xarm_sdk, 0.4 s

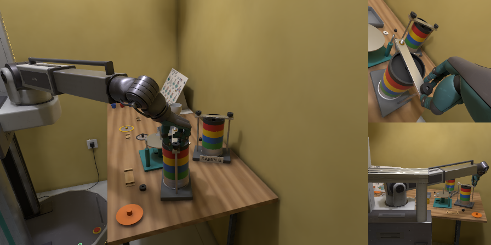R 482 -667 1016, 0 0 -100, 99 14 0, 25, tips 15 28 122, 25 69 123, 6 67 122, -8 29 70, -16 30 59. Base. Camera 204 -1240 1376, 43 80 -40, 88 -47 0
arm.set_servo_cartesian([481.9, -667.1, 1015.6, -180.0, -0.1, 98.2])
arm.set_gripper_position(226)
arm.move_thumb(14.9, 28.2, 121.7)
arm.move_index(25.1, 68.8, 123.5)
arm.move_middle(6.2, 67.1, 122.0)
arm.move_ring(-8.0, 28.5, 69.6)
arm.move_little(-16.4, 30.3, 59.1)
base.move(0.0, 0.0, 0.0)

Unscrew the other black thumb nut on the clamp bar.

arm.set_servo_cartesian([482.3, -667.5, 1015.0, -179.8, -0.2, 86.7])
arm.set_gripper_position(288)
arm.move_thumb(15.3, 24.7, 121.6)
arm.move_index(24.1, 72.0, 123.1)
arm.move_middle(6.2, 70.2, 122.0)
arm.move_ring(-8.5, 30.0, 73.6)
arm.move_little(-16.9, 30.8, 64.3)
